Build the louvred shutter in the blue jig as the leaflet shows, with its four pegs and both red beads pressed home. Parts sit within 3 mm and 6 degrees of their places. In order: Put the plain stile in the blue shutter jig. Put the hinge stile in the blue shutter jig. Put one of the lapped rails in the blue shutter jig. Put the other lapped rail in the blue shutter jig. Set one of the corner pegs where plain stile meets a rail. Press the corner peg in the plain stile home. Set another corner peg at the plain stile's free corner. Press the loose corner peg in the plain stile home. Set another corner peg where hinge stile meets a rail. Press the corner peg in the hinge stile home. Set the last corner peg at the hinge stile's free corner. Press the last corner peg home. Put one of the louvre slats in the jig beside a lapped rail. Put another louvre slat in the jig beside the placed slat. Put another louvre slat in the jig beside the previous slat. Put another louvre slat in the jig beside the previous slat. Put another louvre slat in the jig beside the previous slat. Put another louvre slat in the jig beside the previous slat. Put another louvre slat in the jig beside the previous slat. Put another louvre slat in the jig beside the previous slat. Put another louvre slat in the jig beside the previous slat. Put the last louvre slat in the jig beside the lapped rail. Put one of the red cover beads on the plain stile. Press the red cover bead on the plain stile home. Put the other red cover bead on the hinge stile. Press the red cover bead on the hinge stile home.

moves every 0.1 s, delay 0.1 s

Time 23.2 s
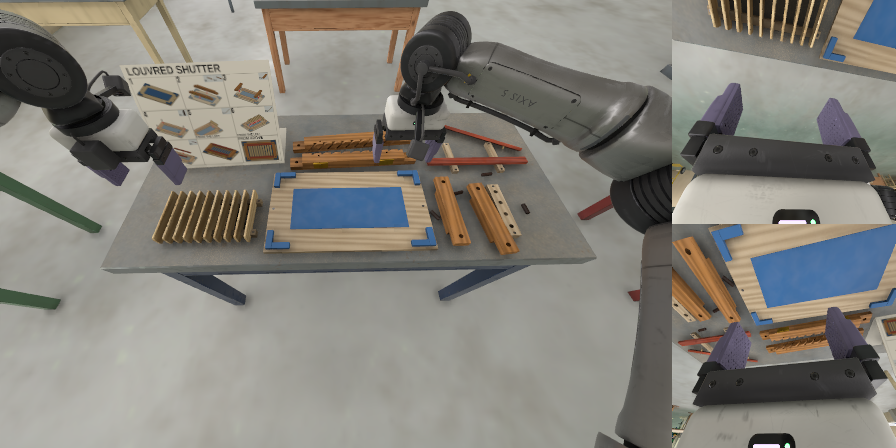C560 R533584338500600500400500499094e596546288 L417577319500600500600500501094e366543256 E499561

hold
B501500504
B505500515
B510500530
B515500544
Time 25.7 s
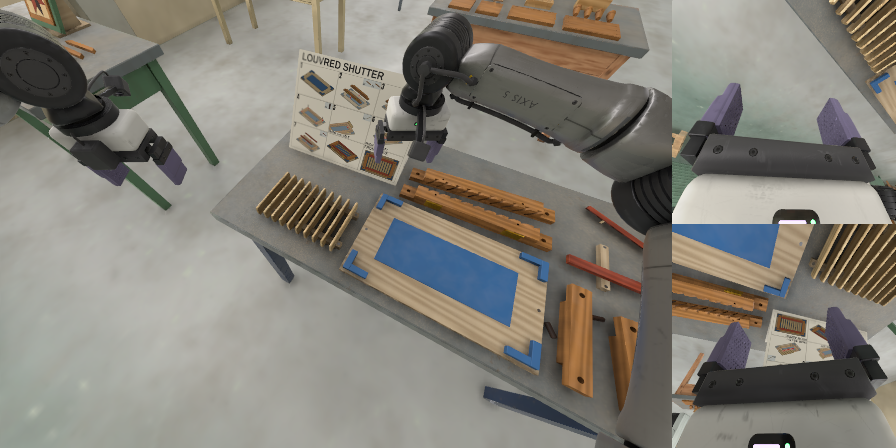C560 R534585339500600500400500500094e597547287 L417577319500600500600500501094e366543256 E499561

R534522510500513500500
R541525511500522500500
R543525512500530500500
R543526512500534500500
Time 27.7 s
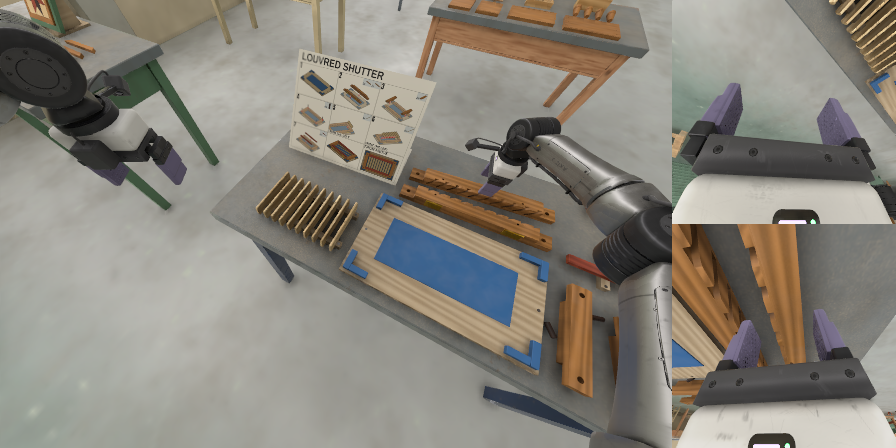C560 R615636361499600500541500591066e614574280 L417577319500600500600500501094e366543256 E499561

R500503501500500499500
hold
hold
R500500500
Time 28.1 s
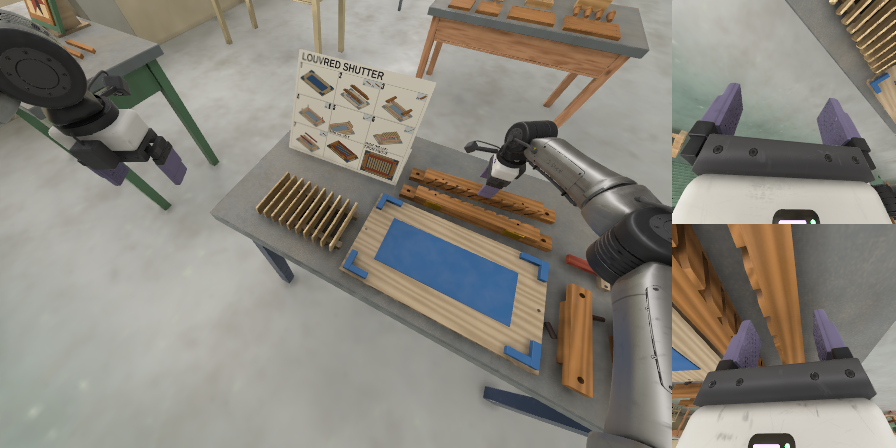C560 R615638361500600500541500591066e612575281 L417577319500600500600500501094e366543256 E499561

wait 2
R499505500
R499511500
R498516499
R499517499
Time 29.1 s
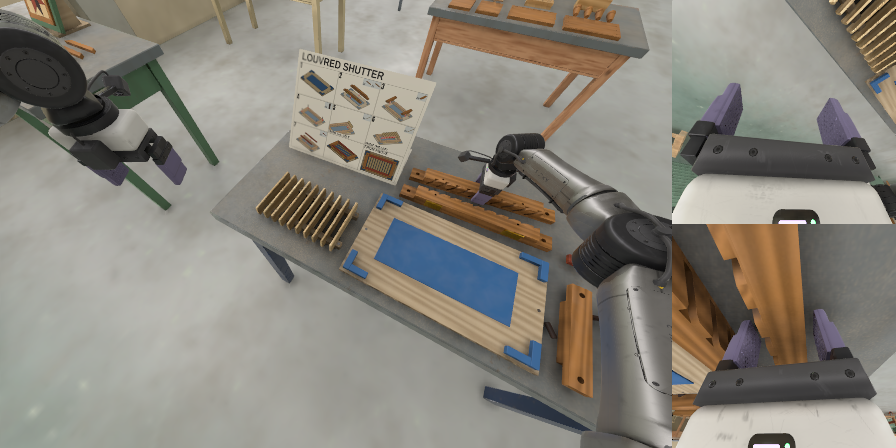C560 R615646361500600500541500591066e611580281 L417577319500600500600500501094e366543256 E499561

hold
R500500500500500500467
hold
hold
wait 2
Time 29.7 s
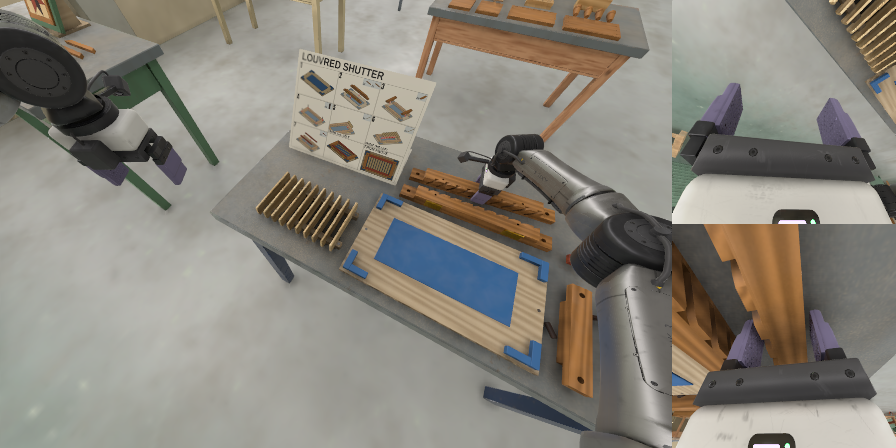C560 R615647361500600500541500591054e611580282 L417577319500600500600500501094e366543256 E499561

hold
hold
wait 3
R500492500
R499482499
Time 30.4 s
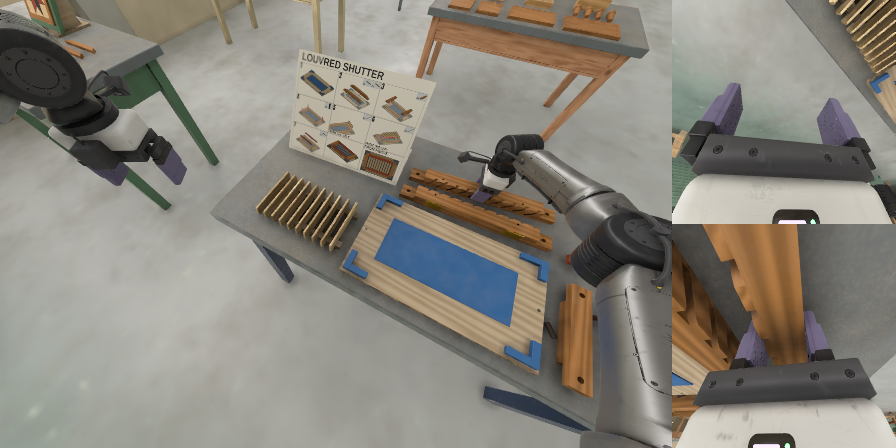C560 R615647361500600500541500591044e611580282 L417577319500600500600500501094e366543256 E499561

R495468494
R490460485500501501500e526472482
R480463473500502501500
R472472462500503501500
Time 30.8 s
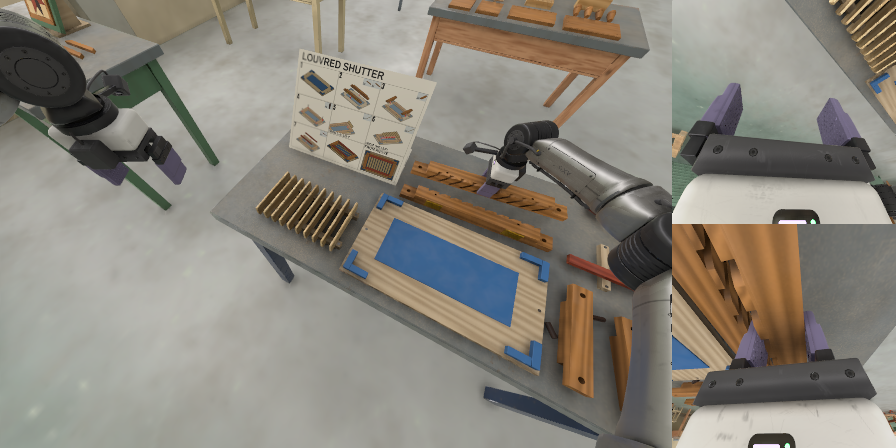C560 R611633356500600500542500591044e617573278 L417577319500600500600500501094e366543256 E499561

R466482455500503501500
R465489453500503502500
R464496453500503502500
R465503454
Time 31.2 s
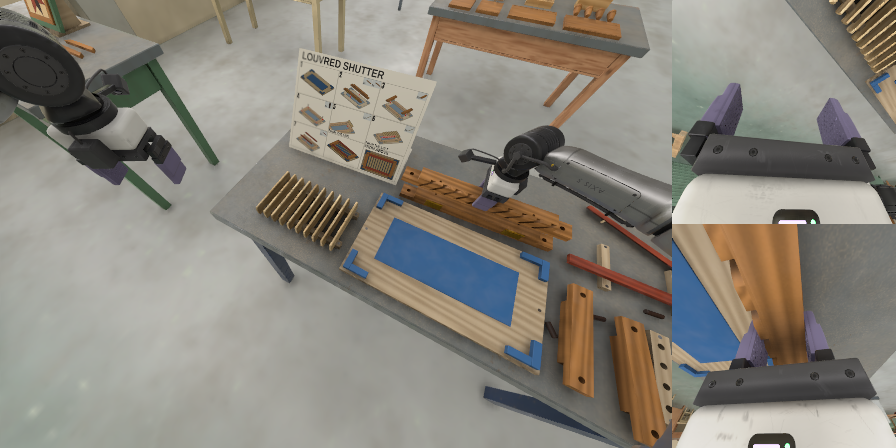C560 R597627338499600501546499589044e629566265 L417576319500600500600500501094e366543256 E499561

R469513460500502501500
R475522468500502501500e506505492
R484524480e502505498
R493519491
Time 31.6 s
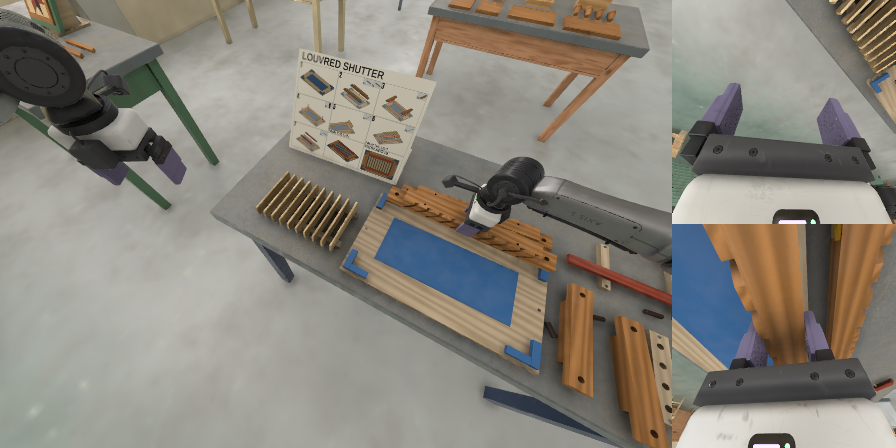C560 R585634323498600501549500587044e634568259 L417577319500600500600500501094e366543256 E499561

R498510497
hold
hold
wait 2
R500503501
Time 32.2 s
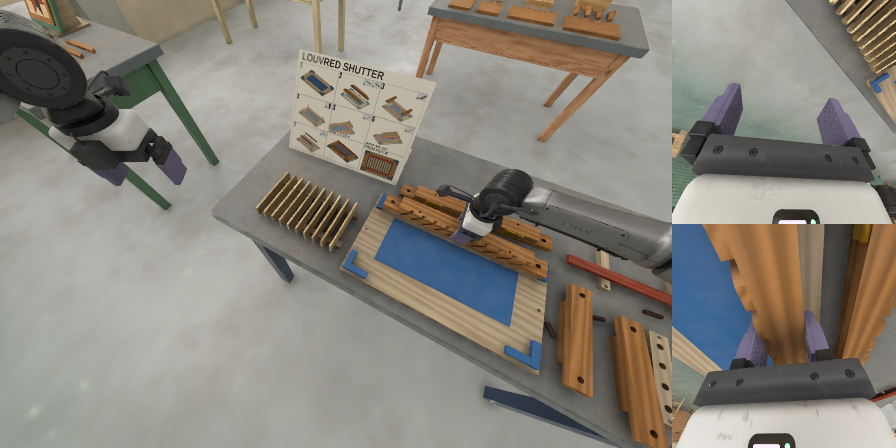C560 R584638321498600501549500587044e634569259 L417577319500600500600500501094e366543256 E499561

R500506501500501500500
R500505500
R501502499
R501503499499500499500
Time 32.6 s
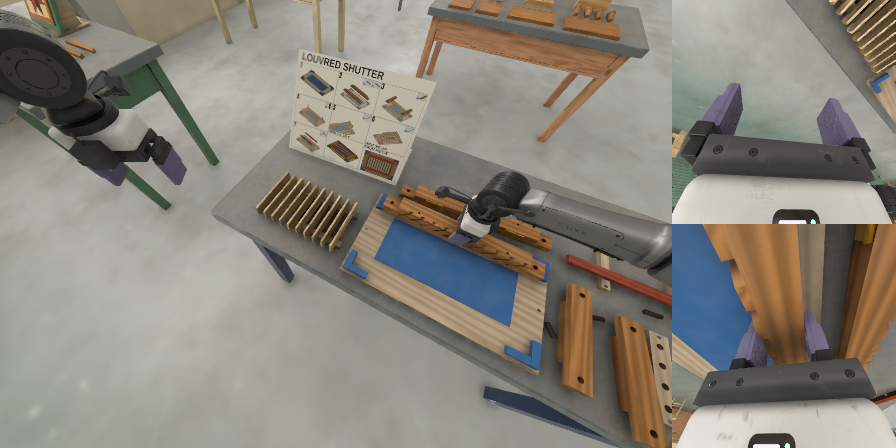C560 R584640321498600501550500587044e634570259 L417577319500600500600500501094e366543256 E499561

R501505500498500497500
R500506501
R501505502
R501504501
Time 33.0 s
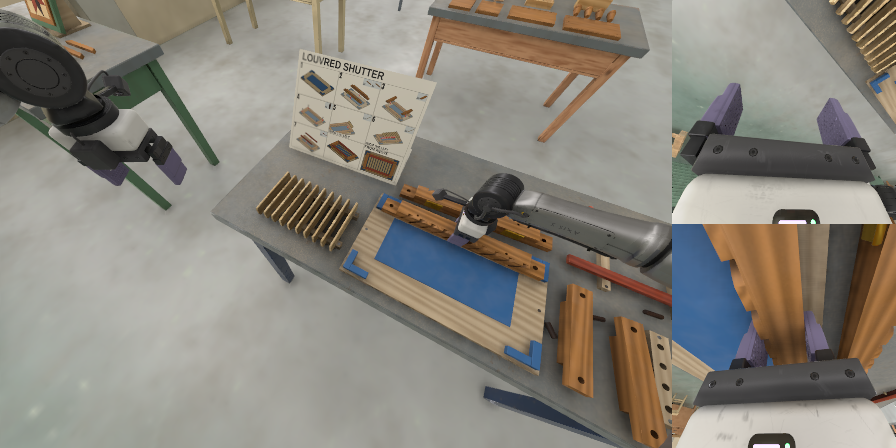C560 R585643321501600500550500587044e633571261 L417577319500600500600500501094e366543256 E499561

R500503501
R500501500
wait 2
R500501500500500500512
R500500500
hold
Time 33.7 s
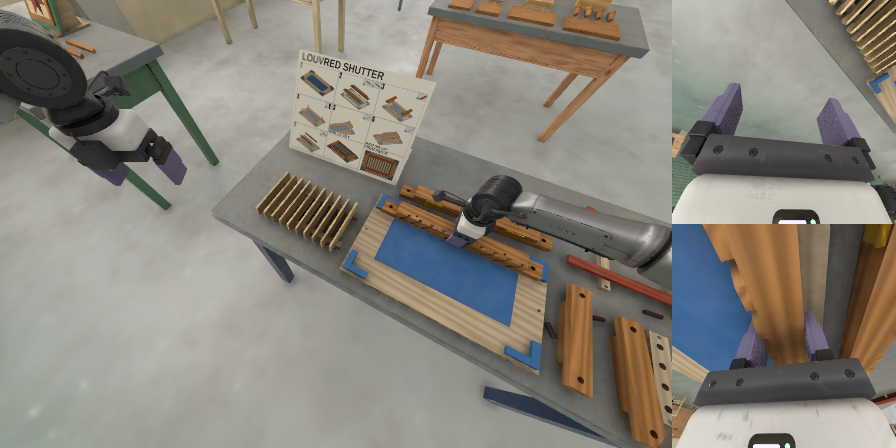C560 R585644321500600500549500587044e633571261 L417577319500600500600500501094e366543256 E499561

hold
hold
hold
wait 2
R500496500
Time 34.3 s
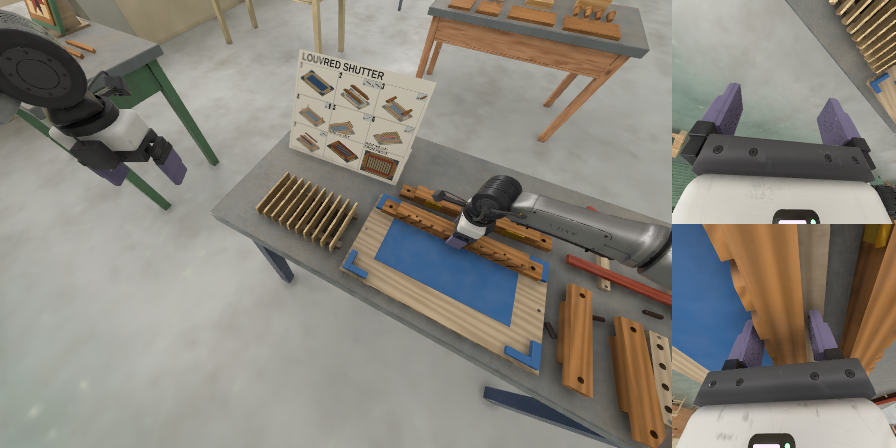C560 R585644321500600500549500587056e633571261 L417577319500600500600500501094e366543256 E499561

R500489500
R503483503
R507480508
R515482516500499500510
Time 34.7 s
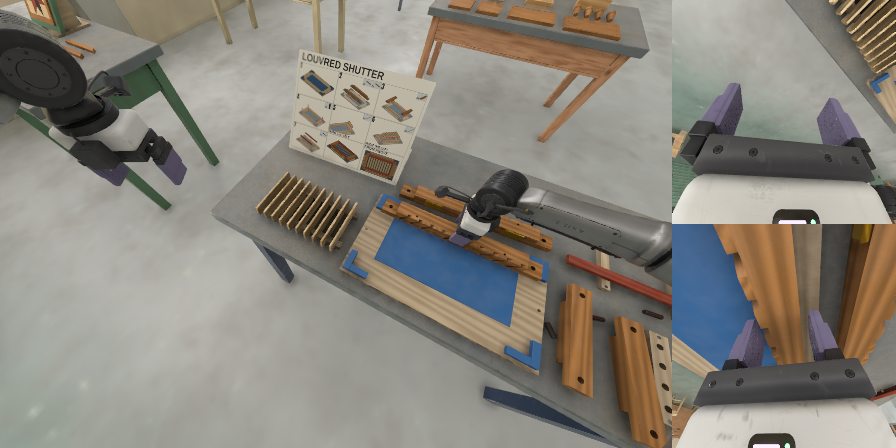C560 R585639322500600500549500587056e633570260 L417577319500600500600500501094e366543256 E499561

R524488527500498500500
R531496533500497500500
R532501535500497500500
R527505529500498500500
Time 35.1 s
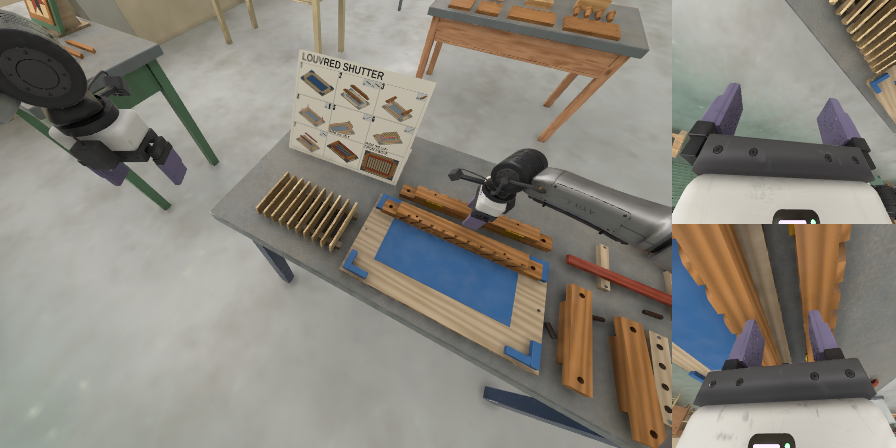C560 R596635333500600500547500588056e632569262 L417577319500600500600500501094e366543256 E499561

R518509519
R509509510
hold
R501501501
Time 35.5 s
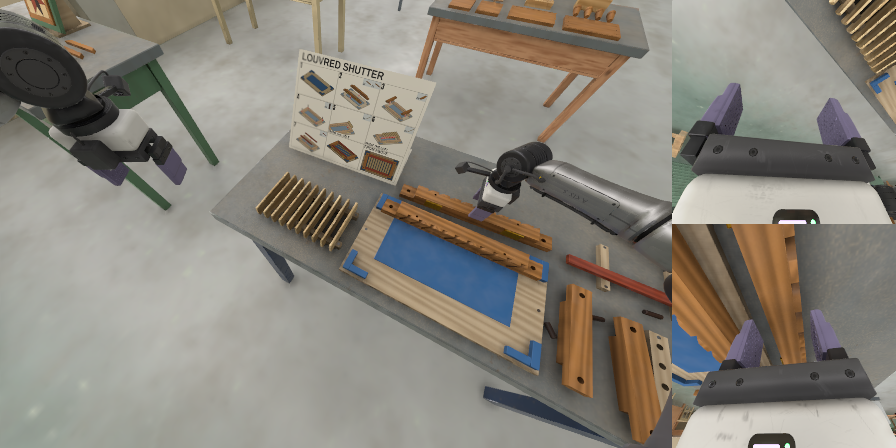C560 R603638341500600500545501589065e629571266 L417577319500600500600500501094e366543256 E499561

hold
hold
hold
R500505500e499497501
R500511500e498500502
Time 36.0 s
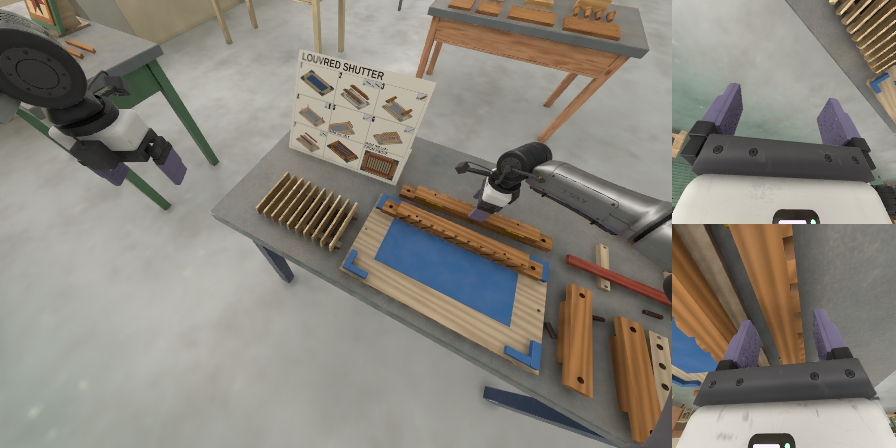C560 R603638341500600500545500589066e629571266 L417577319500600500600500501094e366543256 E499561

R500515500
R500517499500499500500
R501516499
R501513500
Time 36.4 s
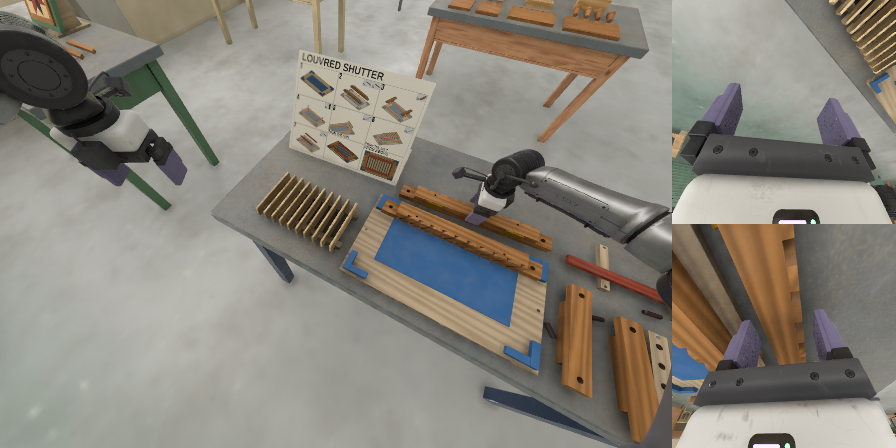C560 R603644341500600500545500589066e628573267 L417577319500600500600500501094e366543256 E499561

R500507500
hold
hold
R500500500500500500467
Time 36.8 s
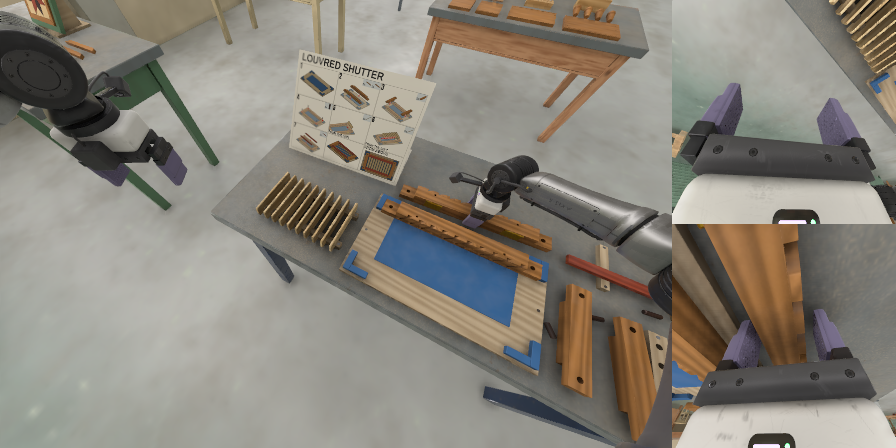C560 R603647340500600500545500589066e628574267 L417577319500600500600500501094e366543256 E499561

hold
hold
hold
hold
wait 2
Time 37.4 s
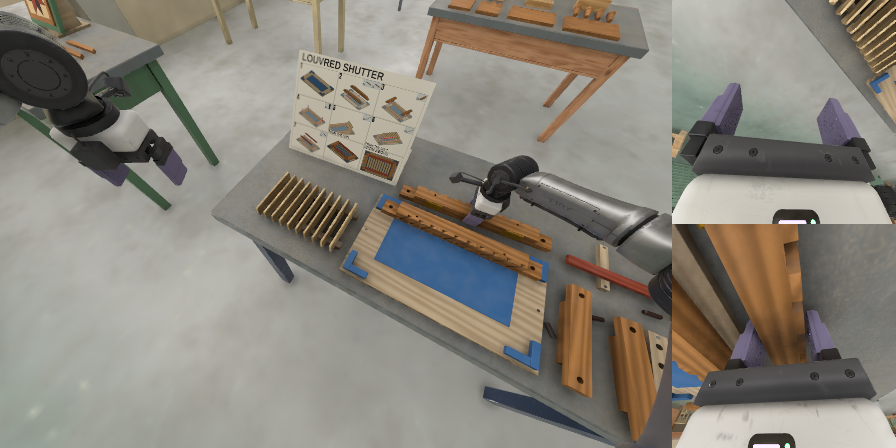C560 R603647340500600500545500589047e628574267 L417577319500600500600500501094e366543256 E499561

hold
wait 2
R500494500
R499486499
R496474495500501500500
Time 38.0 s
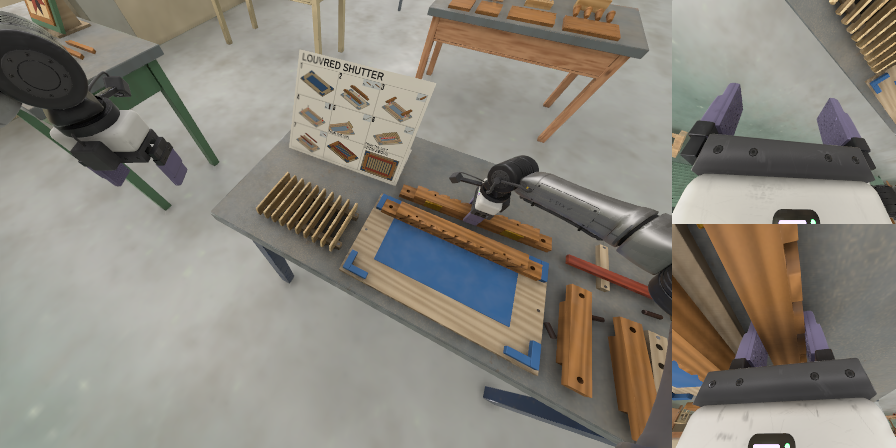C560 R603647340500600500545500589044e628574267 L417577319500600500600500501094e366543256 E499561

R491466489
R483467478500501501500
R475472468
R471478462500501501500
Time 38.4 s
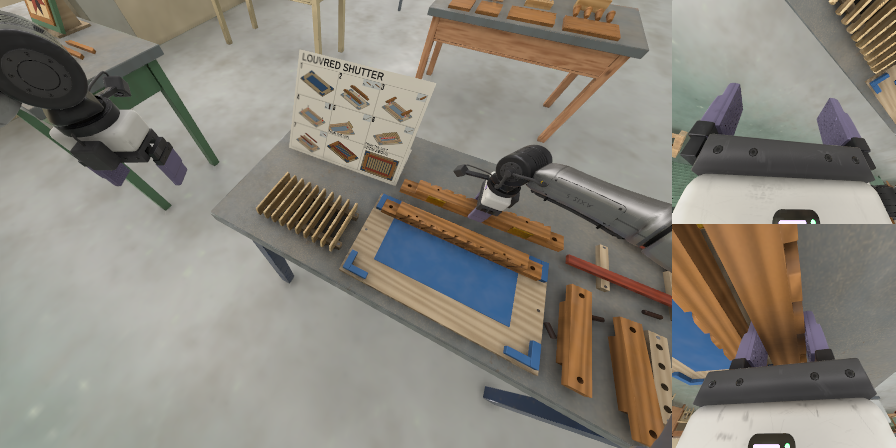C560 R599635335500600500546500589044e631569263 L417577319500600500600500501094e366543256 E499561

R469482461501501501500
R470487462500501501500
R473490465500501501500e506494490
R480493474
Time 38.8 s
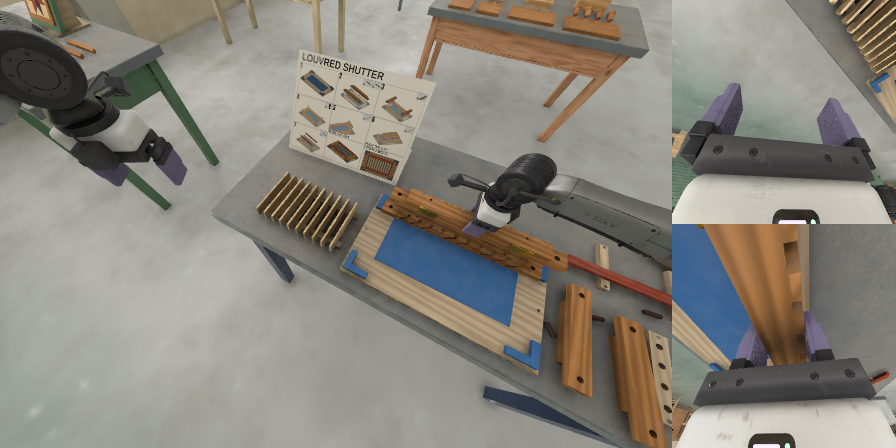C560 R586628319499600501547500588044e636566256 L417577319500600500600500501094e366543256 E499561

R487495483
R494498492
hold
R500499500
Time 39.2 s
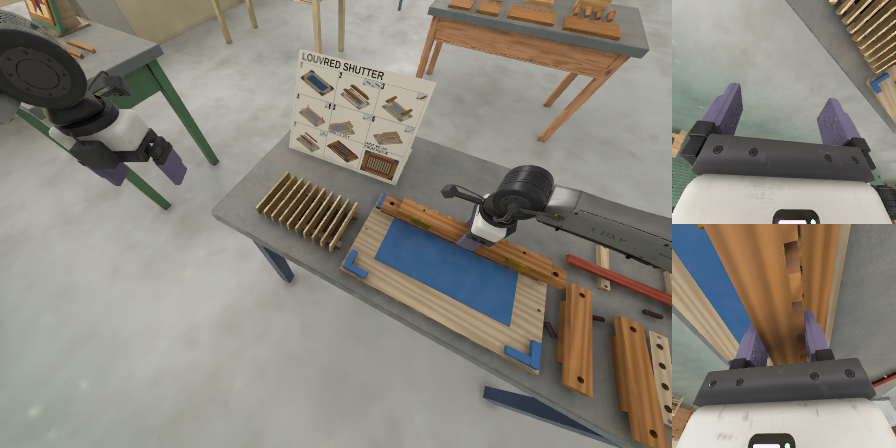C560 R580626311499600501548500588044e638565254 L417577319500600500600500501094e366543256 E499561

hold
B499501500
B492505500
B479512499
B465520499
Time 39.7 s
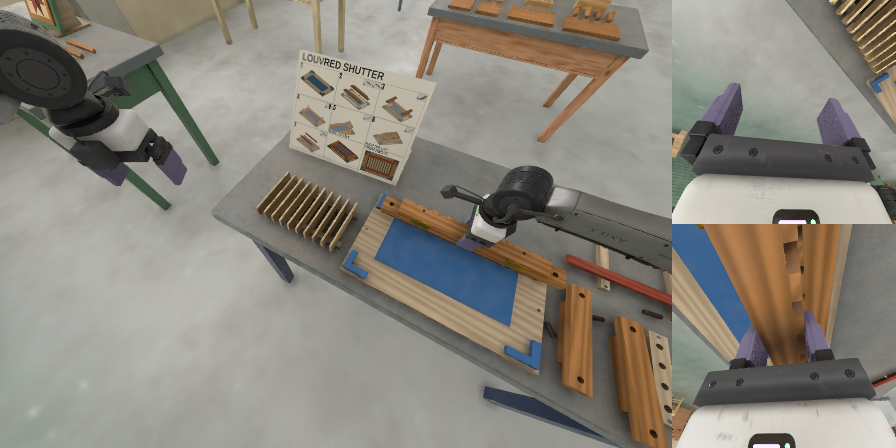C560 R580626311499600501548500588044e637565253 L417577319500600500600500501094e366543255 E499561

B457525499
B457525499
B465520499
B479512499
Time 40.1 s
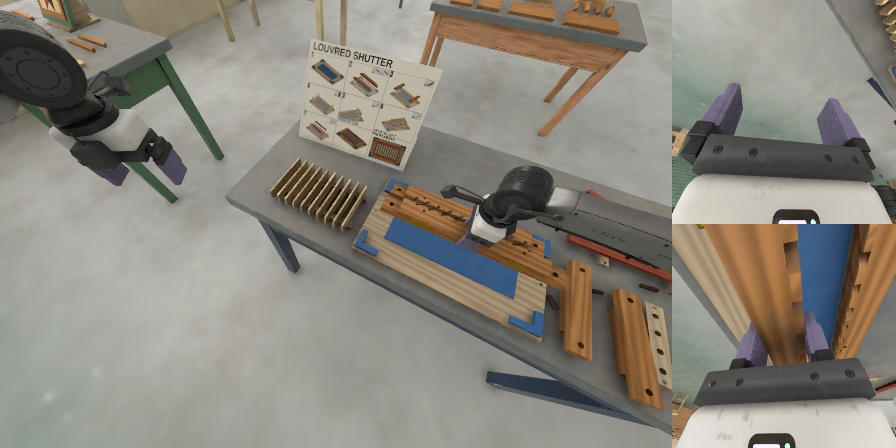C560 R580626311498600501548500588044e638565254 L417577318500600500600500501094e366543256 E499561

hold
hold
hold
hold
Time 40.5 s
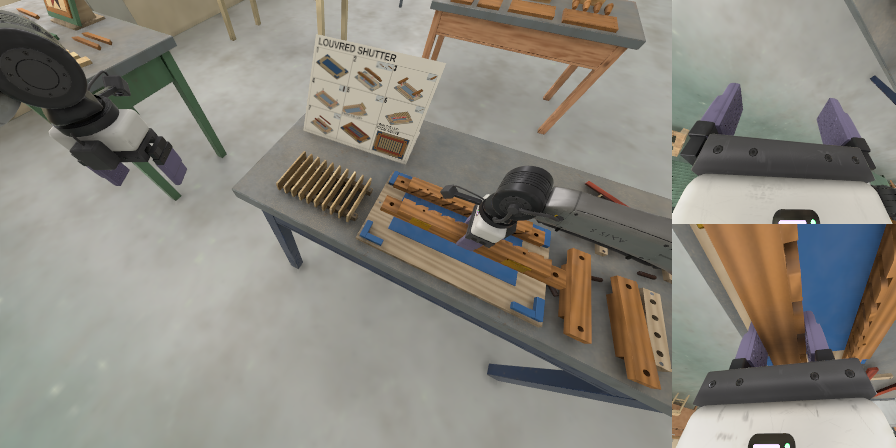C560 R580626311498600501548500588044e638565254 L417577319500600500600500501094e366543256 E499561

hold
hold
hold
R497504496
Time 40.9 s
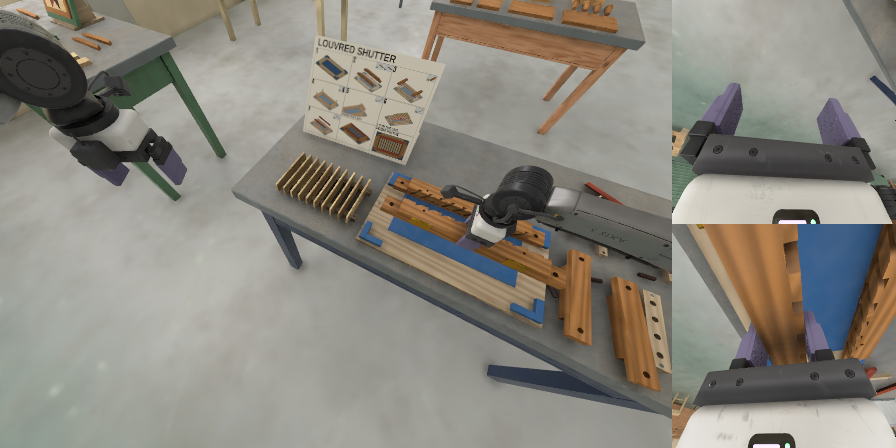C560 R580626311498600501548500588044e638565254 L417577319500600500600500501094e366543256 E499561

R492510490
R486519482
R482523477500501501500
R486522481
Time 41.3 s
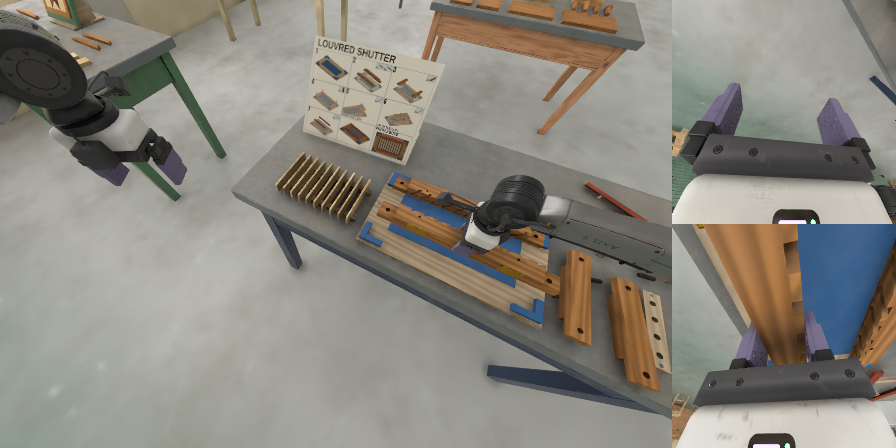C560 R577630307498600501548500588044e638567254 L417577319500600500600500501094e366543256 E499561

R492517489
R498509497
hold
hold
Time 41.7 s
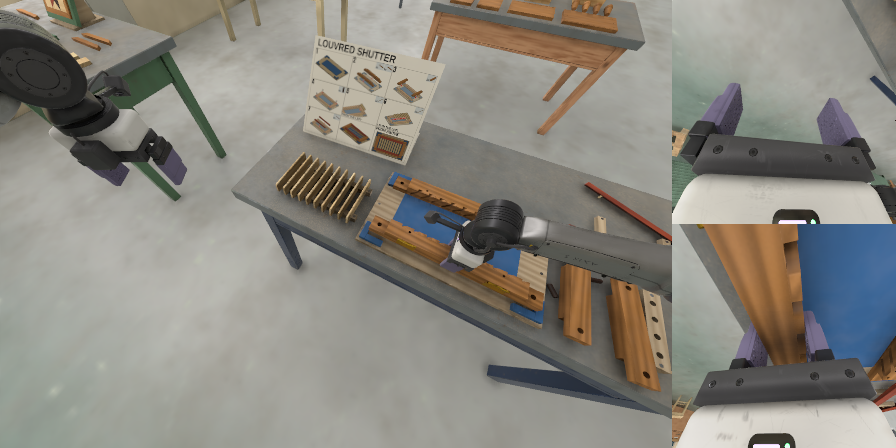C560 R573638302498600501549500587044e637570254 L417577319500600500600500501094e366543256 E499561

hold
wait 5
R500503500
R501506500
R501505499
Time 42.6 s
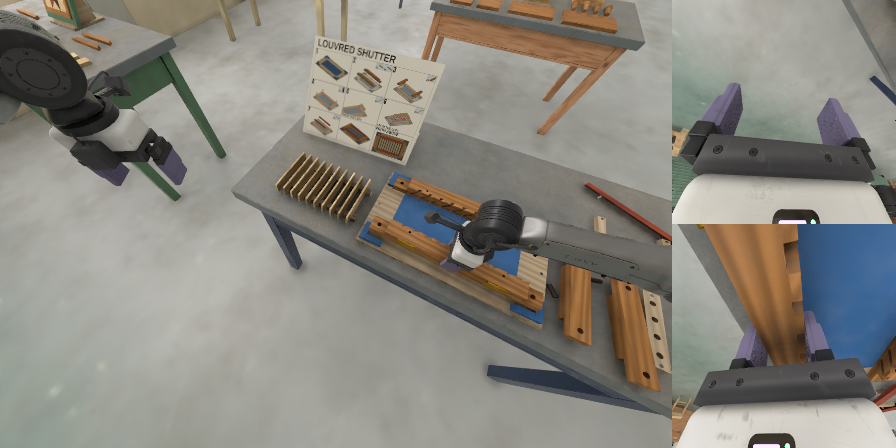C560 R573639302498600501549500587044e637570254 L417577319500600500600500501094e366543256 E499561

R502502499
R501503500500500499500
R500505501499500498500
R499506500499500498500
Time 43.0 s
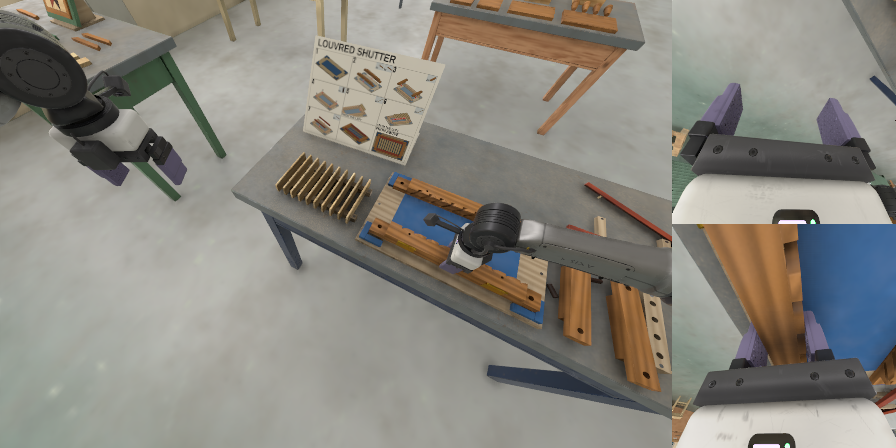C560 R573641302498600501549500587044e637571255 L417577319500600500600500501094e366543256 E499561

R499505499
R500504499
R500503500
hold
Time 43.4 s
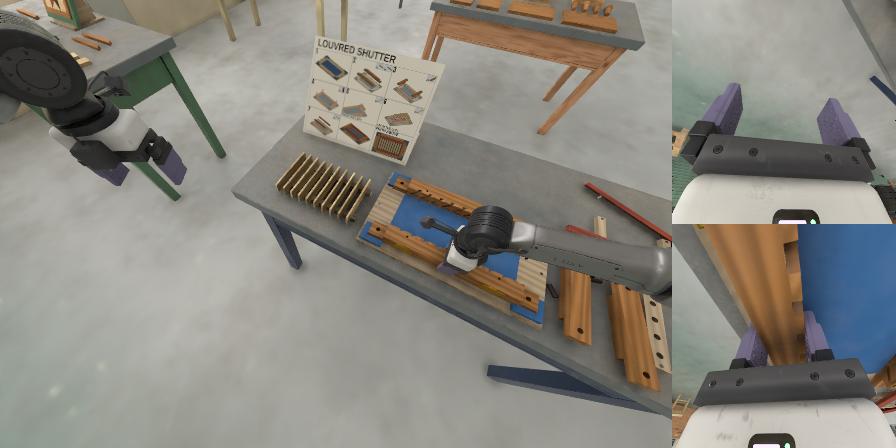C560 R573643301500600500549500587044e636572256 L417577319500600500600500501094e366543256 E499561

hold
hold
R500500500500500500512
hold
hold
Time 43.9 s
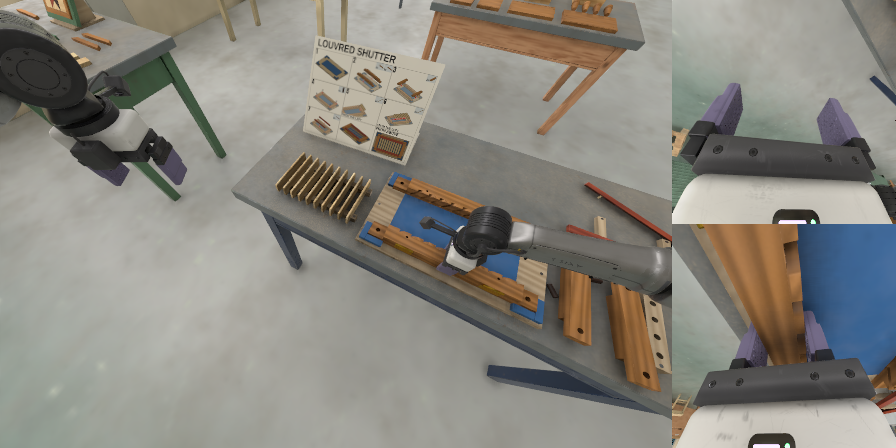C560 R573644301500600500549500587044e636572256 L417577319500600500600500501094e366543256 E499561

R500498500
R501492500
R502485500
R507478499500502500500e506488492
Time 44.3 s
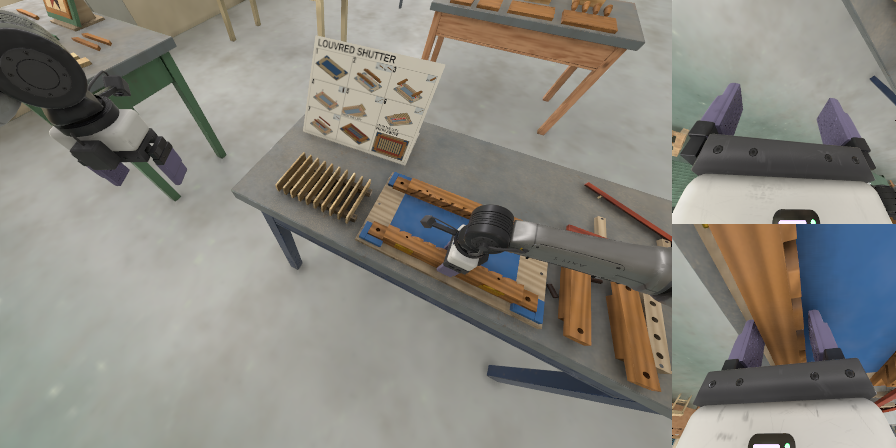C560 R573642301500600500549500587056e636572256 L417577319500600500600500501094e366543256 E499561

R514473498500504500500
R528477496500511500500
R541484495500518500506
R550492494500526500500
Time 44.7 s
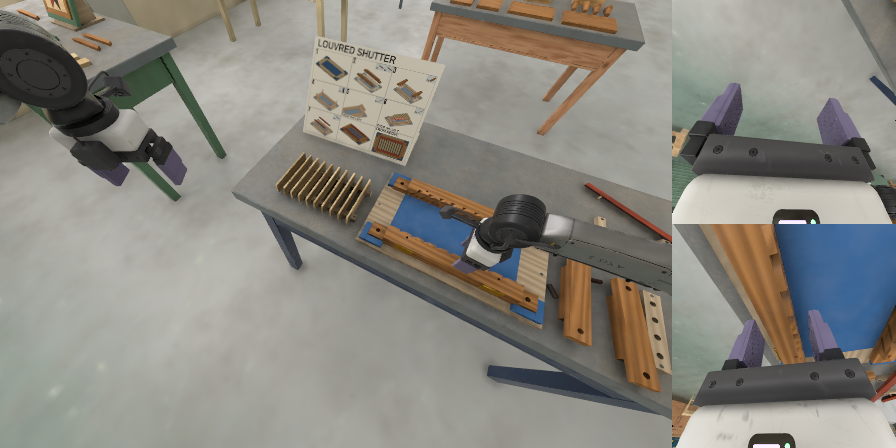C560 R582632300500600500558500581056e640568249 L417577319500600500600500501094e366543256 E499561

R554496493500532500500
R555499493500535500500
R556500493500535500500
R556501493500534500500
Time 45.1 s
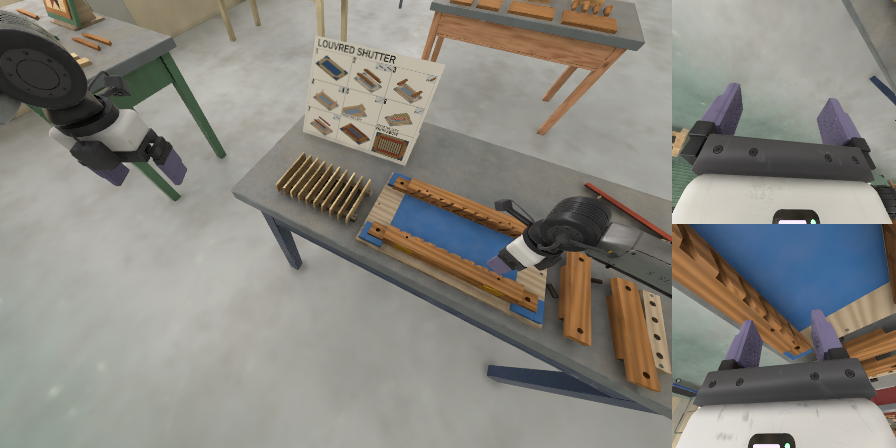C560 R604630297500600500588500547062e647568232 L417577319500600500600500501094e366543256 E499561

R556501493500534499500
R555501493500535499500
R555501493500535500500
R555502493500534500500
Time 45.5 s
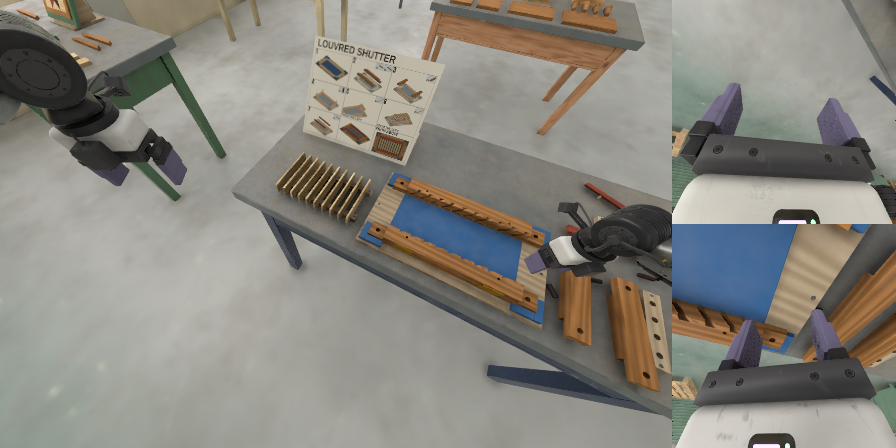C560 R628631294500600500600500498062e650569218 L417577319500600500600500501094e366543256 E499561

R554503493500532500500
R550507494500526499500
R543511495500518499500
R528514497500510500500
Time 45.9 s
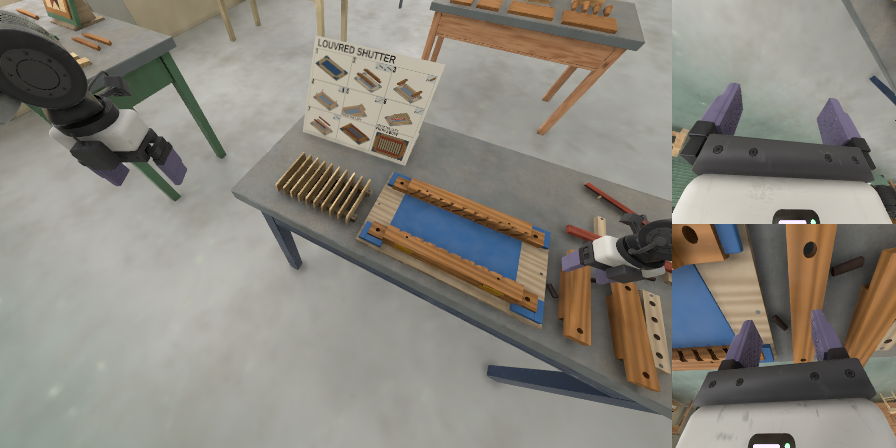C560 R650633291500600500590500457062e651570212 L417577319500600500600500501094e366543256 E499561

R515514499500504500500
R505509500
hold
R500500500
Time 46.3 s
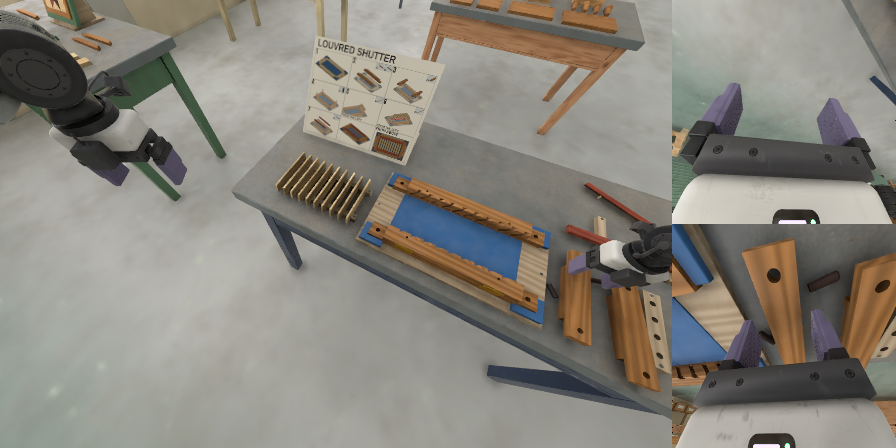C560 R655638291500600500587500451062e651570212 L417577319500600500600500501094e366543256 E499561

hold
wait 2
R500505500
R501511500
R500516499
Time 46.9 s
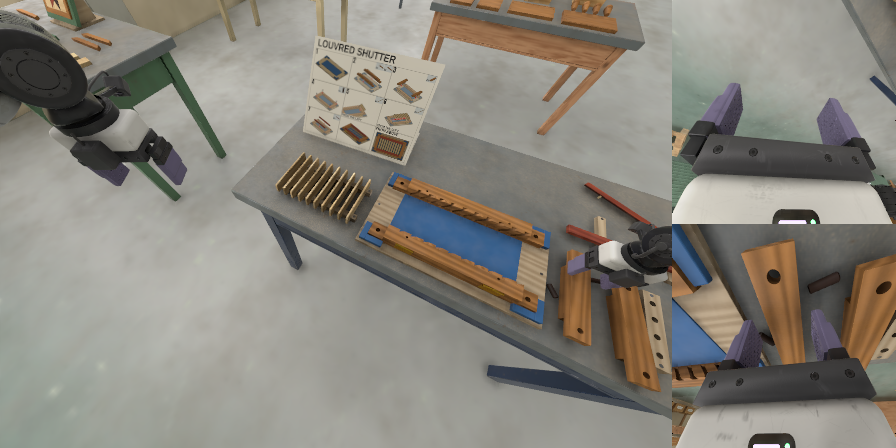C560 R656639291500600500587500452062e651570212 L417577319500600500600500501094e366543256 E499561

R500517499
R500516500
R500512500
R500507500500501500500
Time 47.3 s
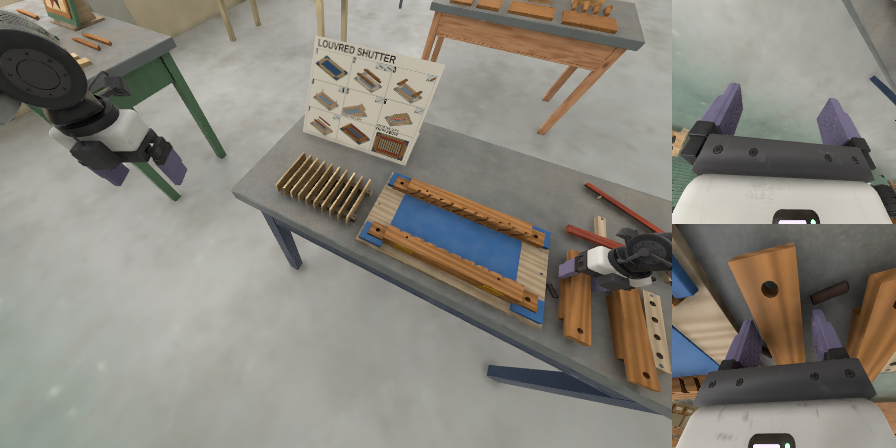C560 R656646291500600500587500452062e651571214 L417577319500600500600500501094e366543256 E499561

hold
hold
R500500500500500500470
hold
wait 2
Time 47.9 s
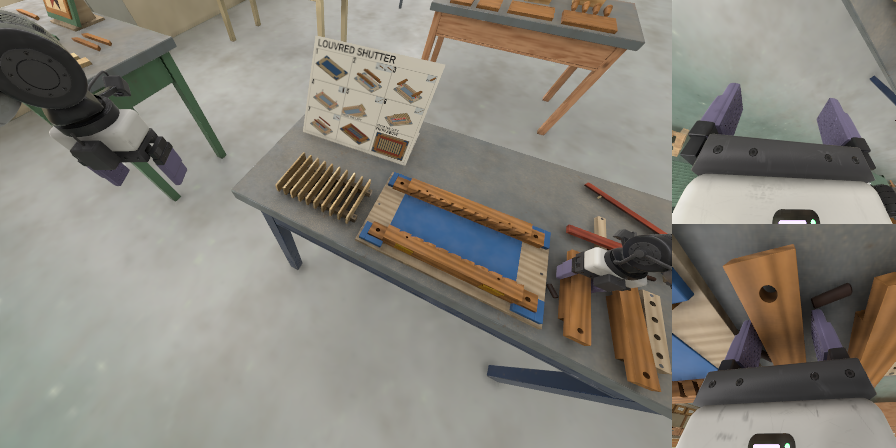C560 R656647290500600500587500451062e651571214 L417577319500600500600500501094e366543256 E499561

hold
hold
hold
hold
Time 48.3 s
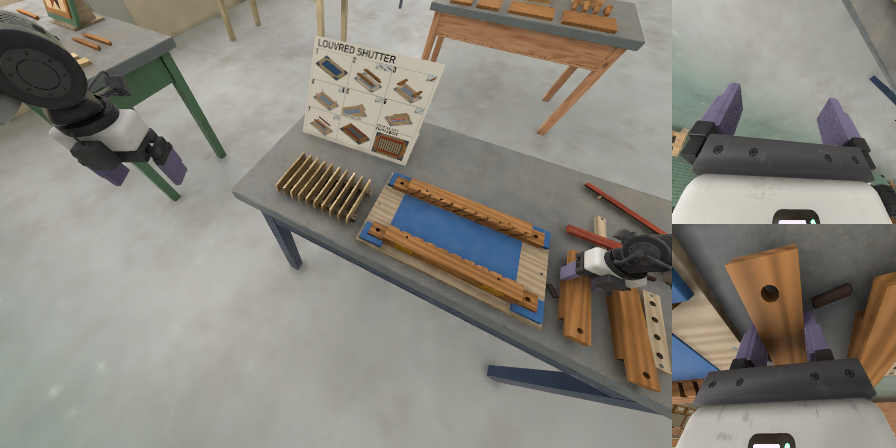C560 R656647290500600500587500451043e651571214 L417577319500600500600500501094e366543256 E499561

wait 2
R500493500
R498486502
R492480507501500500500
R484479514
R473481523501499499500
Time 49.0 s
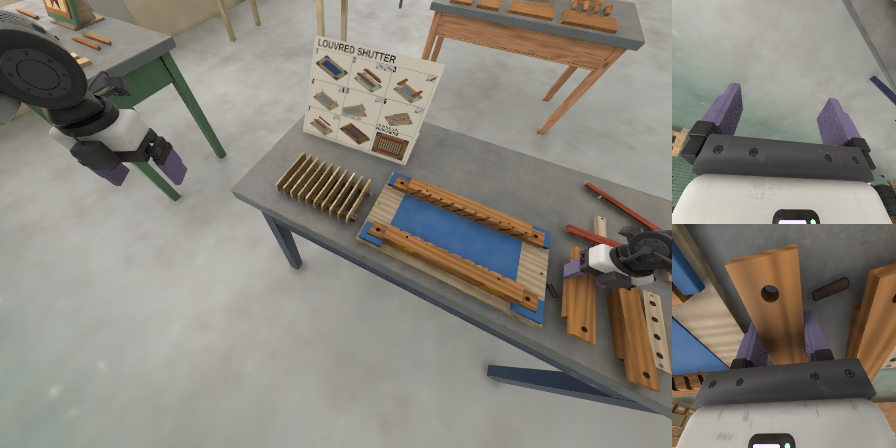C560 R654642292500600501587500451043e651571214 L417577319500600500600500501094e366543256 E499561

R465484530502499499500
R463489530502500499500
R467493527502500499500
R477500519
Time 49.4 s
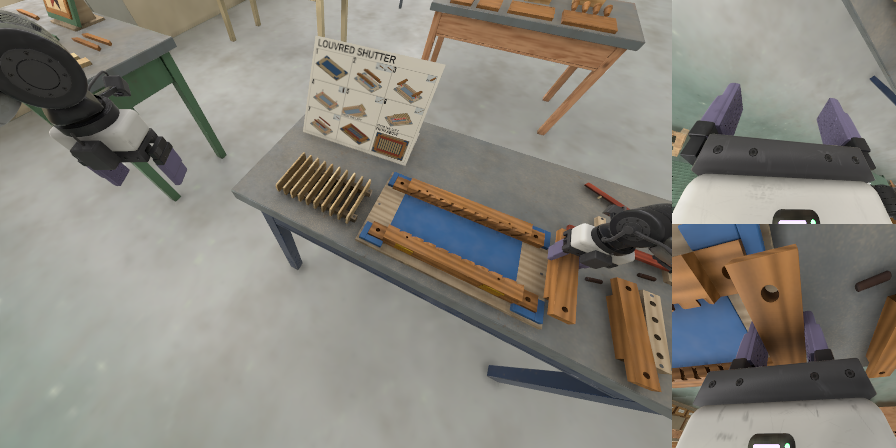C560 R641635303502600503587500451043e650571222 L417577319500600500600500501094e366543256 E499561

R486504511
R494504505500500500500
hold
hold
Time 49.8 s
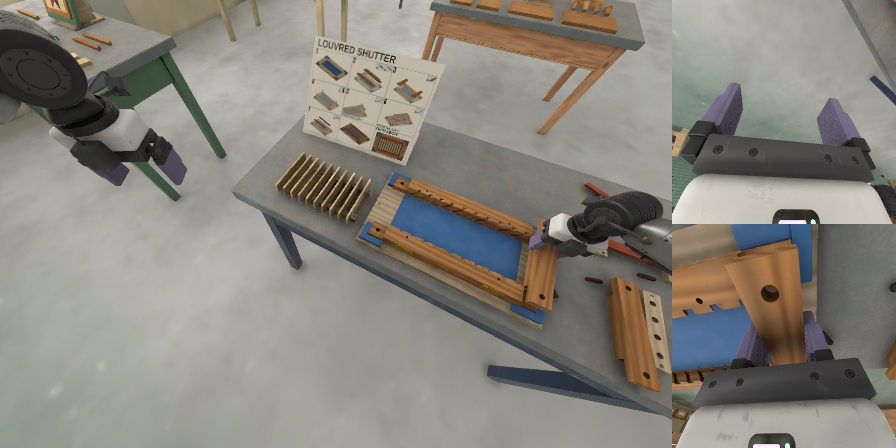C560 R634636308502600504587500451043e648571228 L417577319500600500600500501094e366543256 E499561

hold
hold
R500502500
R500504500
R500506500
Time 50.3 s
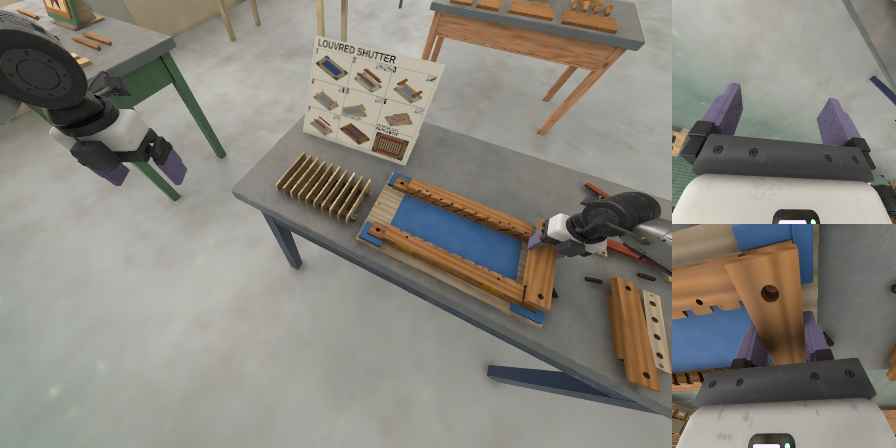C560 R634637308502600505587500451043e648571228 L417577319500600500600500501094e366543256 E499561

R500506500
R500504499
R499502498
R499502499498501501500
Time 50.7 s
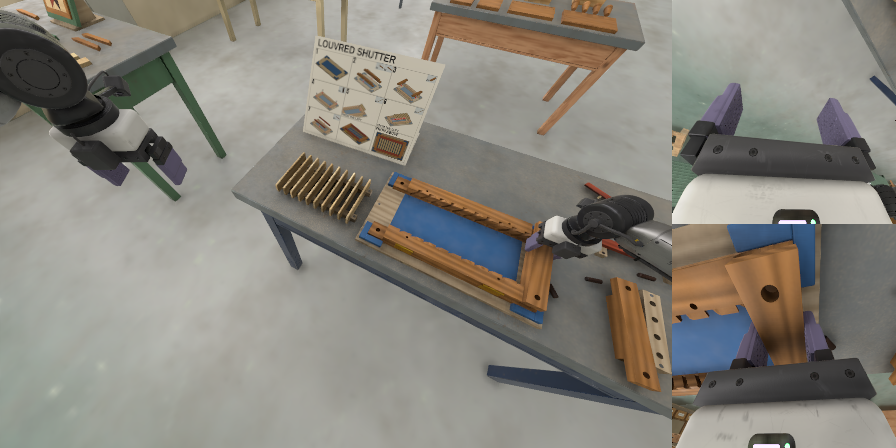C560 R634639308502600505587500451043e648572229 L417577319500600500600500501094e366543256 E499561

R500504500497501502500
R500505501497500502500
R500505500497500502500
R500505501
